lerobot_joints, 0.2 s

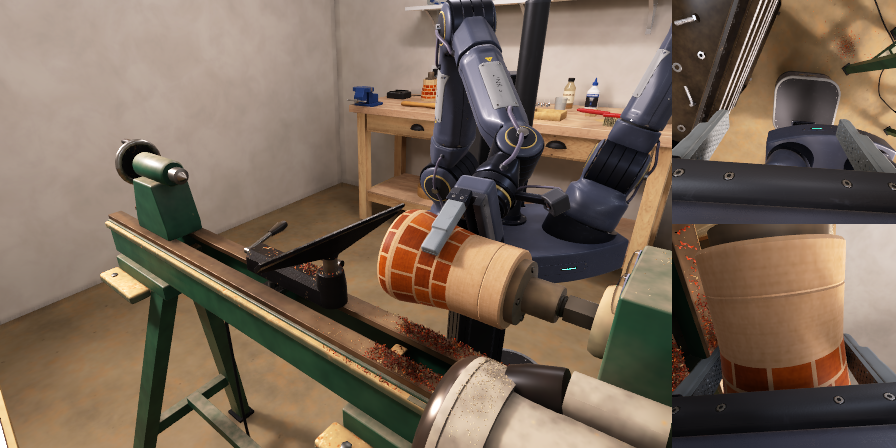R joints -43 23 -48 106 -89 38 20, 561 -361 1096, 63 -62 -47, 33 -34 88, 109. L joints -38 6 -16 82 -17 100 20, 377 193 1204, 0 0 -100, 0 -100 0, 110. Torso joints 500. Camera 1022 -511 1384, -91 3 -42, 6 100 -4
{"right_j1.pos": -43.3, "right_j2.pos": 23.4, "right_j3.pos": -48.2, "right_j4.pos": 106.4, "right_j5.pos": -88.8, "right_j6.pos": 37.9, "right_j7.pos": 19.8, "right_grip.pos": 99, "left_j1.pos": -37.7, "left_j2.pos": 5.5, "left_j3.pos": -15.5, "left_j4.pos": 81.9, "left_j5.pos": -17.4, "left_j6.pos": 100.1, "left_j7.pos": 20.2, "left_grip.pos": 100, "t1.pos": 499.6}

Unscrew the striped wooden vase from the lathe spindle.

{"right_j1.pos": -44.7, "right_j2.pos": 30.8, "right_j3.pos": -51.7, "right_j4.pos": 114.5, "right_j5.pos": -117.9, "right_j6.pos": 47.6, "right_j7.pos": 53.4, "right_grip.pos": 89, "left_j1.pos": -37.8, "left_j2.pos": 5.5, "left_j3.pos": -15.5, "left_j4.pos": 82.0, "left_j5.pos": -17.4, "left_j6.pos": 100.0, "left_j7.pos": 20.3, "left_grip.pos": 100, "t1.pos": 499.8}
